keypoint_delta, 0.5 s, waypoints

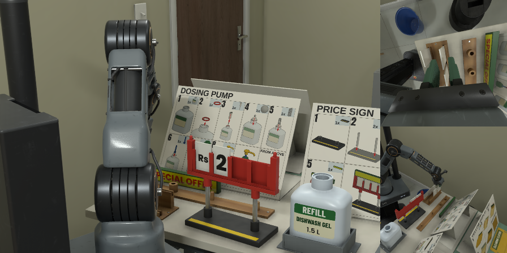R -186 514 1498, -29 94 17, 52 0 86, 22. Camera 663, -1 29 96, 100 2 0

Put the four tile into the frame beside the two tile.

R491529503512499521489499483
